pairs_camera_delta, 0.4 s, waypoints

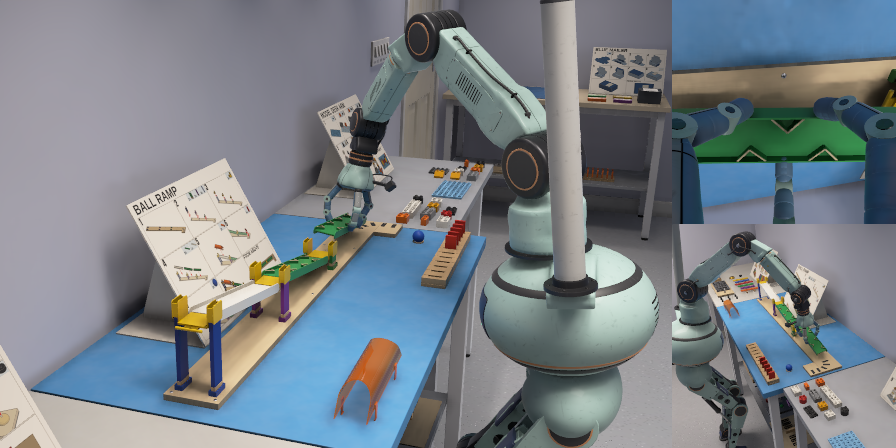R 29 -5 2032, -20 96 19, -73 -1 -68, 65, tips 0 -38 146, 33 18 146, -40 23 147. Base. Camera 679, 2 -95 -30

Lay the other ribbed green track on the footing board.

position x=+0 y=+19 z=+4 rotation rx=+2.7 ry=+0.3 rz=-0.8 grip=-15 thumb thumb_x=+0 thumb_y=+4 thumb_z=-1 index index_x=-7 index_y=+1 index_z=-1 middle middle_x=+13 middle_y=-7 middle_z=-2 | base forward=+0 left=+0 turn_left=+0.0
